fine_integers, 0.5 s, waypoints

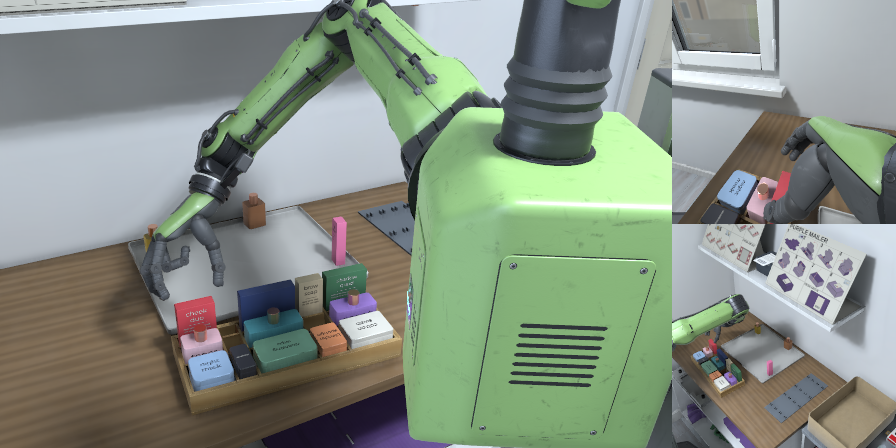R 418 -345 137, -25 46 -85, 88 48 0, 66, tips 14 7 124, 21 88 125, 4 88 125, -10 40 66. Base. Camera 185 410 662, 2 -88 -48, -100 -4 2
41766,-34542,13674,-13503,-22693,-3848,6640,1436,661,12420,2127,8802,12508,411,8799,12520,-983,4018,6610,0,0,0

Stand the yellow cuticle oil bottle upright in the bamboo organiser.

41618,-34553,18991,-13524,-22694,-3842,6652,1410,598,12483,2118,8830,12603,412,8806,12515,-988,4051,6565,-24,0,5
